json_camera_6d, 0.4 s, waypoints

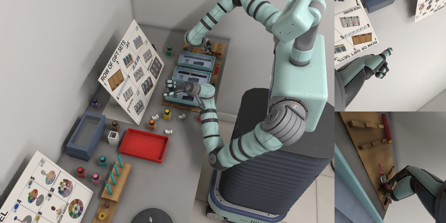R 238 -333 1671, 53 62 58, 26 -77 58, 2, tips 13 30 104, 14 52 105, 5 37 57. L 18 -114 1147, -29 -26 -92, 95 3 -30, 0, tips 54 -80 67, 19 -41 57, 4 -41 60. Base. Camera 1142, 0 -61 -79
{"right": {"position": [0.238, -0.333, 1.671], "rotation": [-0.807, 0.160, 0.568, 0.259, -0.769, 0.584], "gripper": 0.002, "thumb": [0.013, 0.030, 0.104], "index": [0.014, 0.052, 0.105], "middle": [0.005, 0.037, 0.057]}, "left": {"position": [0.018, -0.114, 1.147], "rotation": [-0.109, 0.965, -0.239, 0.952, 0.033, -0.303], "gripper": 0.000, "thumb": [0.054, -0.080, 0.067], "index": [0.019, -0.041, 0.057], "middle": [0.004, -0.041, 0.060]}, "base": [0.000, 0.000, 0.000]}

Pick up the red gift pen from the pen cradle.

{"right": {"position": [0.238, -0.338, 1.665], "rotation": [-0.809, 0.166, 0.564, 0.253, -0.768, 0.589], "gripper": 0.000, "thumb": [0.014, 0.040, 0.100], "index": [0.014, 0.042, 0.101], "middle": [0.005, 0.037, 0.054]}, "left": {"position": [0.018, -0.114, 1.148], "rotation": [-0.107, 0.966, -0.236, 0.951, 0.030, -0.308], "gripper": 0.000, "thumb": [0.053, -0.080, 0.067], "index": [0.019, -0.041, 0.057], "middle": [0.004, -0.041, 0.060]}, "base": [0.000, -0.001, 0.000]}
